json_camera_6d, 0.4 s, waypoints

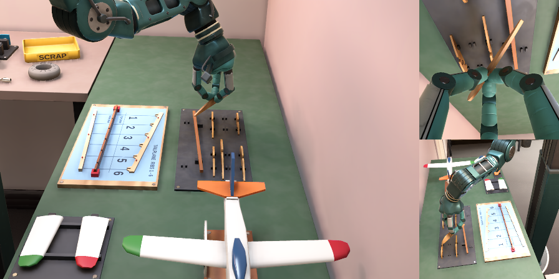R 11 -104 1228, 0 72 70, -76 -45 47, 0, tips 0 -10 152, 6 3 150, -6 3 151. Base. Camera 598, 4 -87 -49
{"arm": {"position": [0.011, -0.104, 1.228], "rotation": [-0.652, 0.530, -0.542, -0.758, -0.453, 0.469], "gripper": 0.000, "thumb": [0.000, -0.010, 0.152], "index": [0.006, 0.003, 0.150], "middle": [-0.006, 0.003, 0.151]}, "base": [0.000, 0.000, 0.000]}

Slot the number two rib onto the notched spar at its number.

{"arm": {"position": [-0.024, -0.103, 1.221], "rotation": [-0.930, 0.318, -0.187, -0.363, -0.700, 0.616], "gripper": 0.022, "thumb": [0.000, 0.014, 0.137], "index": [-0.018, -0.011, 0.129], "middle": [0.018, -0.013, 0.131]}, "base": [0.000, 0.000, 0.000]}
